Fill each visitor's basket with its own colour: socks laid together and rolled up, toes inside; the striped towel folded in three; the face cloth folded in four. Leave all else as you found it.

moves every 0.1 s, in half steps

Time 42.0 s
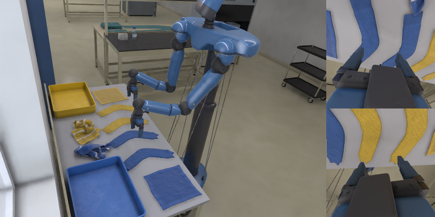C532 R460757684500600500444500583094e537722688 L479760578500600500444500583094e557711592

hold
B500498499
B501491495
B503482491
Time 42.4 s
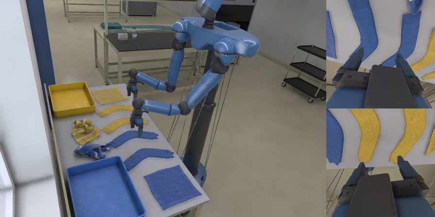C532 R460757687500600501445499584094e536722690 L477760581500600500445500584094e556711593

B504473486
R493504508 B504465482
B505458478
B506452475
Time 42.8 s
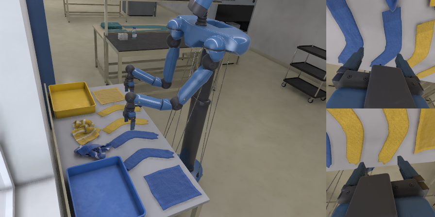C532 R451757707500600500450500587094e528722703 L462760600500600500450500587094e543711606

B507447473
B506444471
B506442469
B507441469
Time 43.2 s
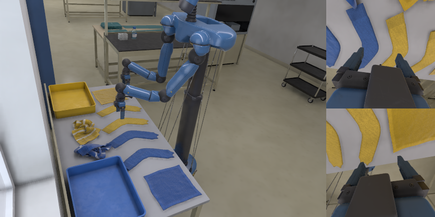C532 R440757739500600500458500591094e517722728 L441760631500600500458500591094e523711629

B507441469
B507443470
B506446472
B506450474
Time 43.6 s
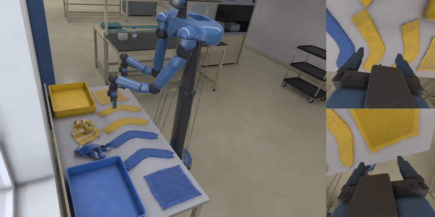C532 R432758772500600500467500594094e508722753 L424760665500600500467500594094e505711655

B505456477
B505463480
B504471484
B503479488
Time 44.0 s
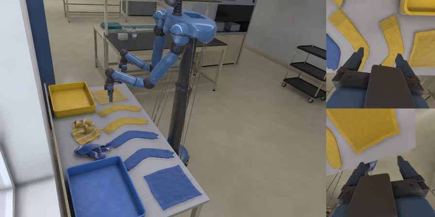C532 R429758792500600500472500596094e503722771 L414760686500600499472501596094e494711673

B502487493
hold
hold
hold
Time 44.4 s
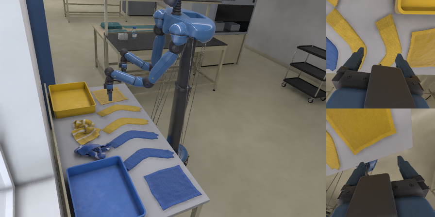C532 R428757795500600500473500596094e502722775 L413760688500600500473500596094e492711676

hold
hold
hold
B500500500
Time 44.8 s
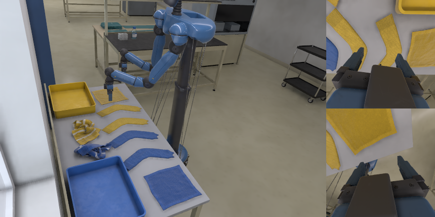C532 R429757795500600500473500596094e502722775 L413760688500600500473500596094e492711676

R500510500e500510500 L500510500e500510500
R502524498e500526500 L502526498e500526500
R502538496e500538500 L502540496e500538500
R500548498e502542500 L500548498e500542500
